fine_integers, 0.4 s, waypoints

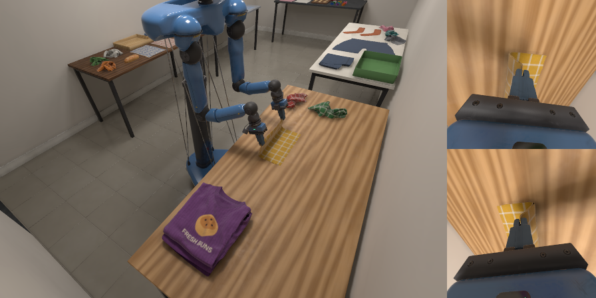R 489 -155 905, 38 -1 -93, -93 1 -38, 2. L 492 142 905, 38 0 -92, 92 -1 38, 3. Base. Camera 888 -1086 1798, -43 59 -68, 83 56 -4
48941,-15464,90490,-19967,20219,-3993,248,49177,14207,90451,20142,20021,3984,271,0,0,0

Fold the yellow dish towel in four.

44319,-15448,86485,-20285,20544,-3487,0,44616,14212,86406,20429,20300,3537,463,-5,0,0
